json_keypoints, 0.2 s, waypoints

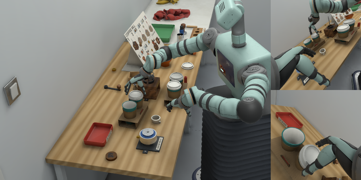R 542 -160 128, 5 12 -99, 93 -36 1, 81, tips 12 -10 103, 18 87 105, 3 90 105. L 386 116 161, -24 -24 -94, -71 71 0, 81, tips 12 11 103, 18 -89 104, 3 -90 105. Base. Camera 826 1443 1182, -15 -83 -54, -97 21 -6
{"right": {"points": [536.3, -173.7, 246.6, 495.6, -141.4, 127.3, 589.3, -178.0, 127.8], "thumb": [12.4, -10.4, 103.1], "index": [18.1, 87.1, 104.9], "middle": [3.3, 89.7, 105.0]}, "left": {"points": [415.2, 145.3, 274.1, 350.6, 151.6, 161.3, 421.8, 80.5, 161.5], "thumb": [12.4, 10.6, 102.9], "index": [17.6, -88.9, 103.9], "middle": [3.2, -89.6, 105.1]}, "base": [0.0, 0.0, 0.000]}

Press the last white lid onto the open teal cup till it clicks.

{"right": {"points": [537.6, -173.5, 257.7, 496.9, -141.3, 138.4, 590.6, -177.8, 139.0], "thumb": [12.6, -10.6, 103.0], "index": [18.2, 89.0, 104.2], "middle": [3.3, 89.6, 105.0]}, "left": {"points": [415.2, 145.1, 274.1, 350.6, 151.5, 161.4, 421.7, 80.3, 161.5], "thumb": [12.5, 11.0, 102.9], "index": [17.3, -89.7, 103.9], "middle": [3.3, -90.3, 105.0]}}
